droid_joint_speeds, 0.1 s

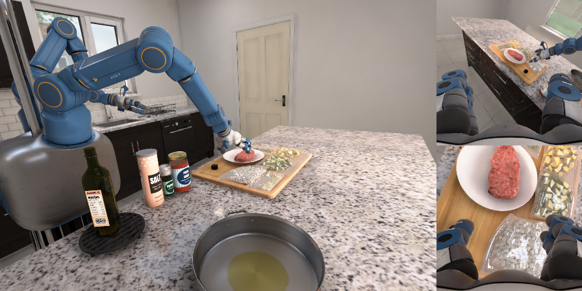R joints 61 51 28 93 92 -5 -76, 531 -481 122, 60 -1 -80, 21 -96 17, 103, tips 0 -64 116, 15 62 117, -15 62 118. L joints -11 30 -15 146 -51 -59 105, 417 19 320, 60 -73 -32, -65 -68 33, 115, tips 0 72 116, 15 -71 117, -15 -71 117. Torso joints 404. Camera -247 -989 420, 76 59 -29, 59 -80 -7

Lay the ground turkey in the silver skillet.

[-0.47, 0.53, 0.21, -0.92, 0.41, -0.69, -0.23, 0.10, 0.000, 0.000, 0.000, 0.000, 0.000, 0.000, 0.000, 0.000, 0.000, 0.01, -0.02, 0.00, 0.01, -0.02, 0.01, 0.01, 0.00, 0.000, 0.000, 0.000, 0.000, 0.000, 0.000, 0.000, 0.000, 0.000, 0.000]
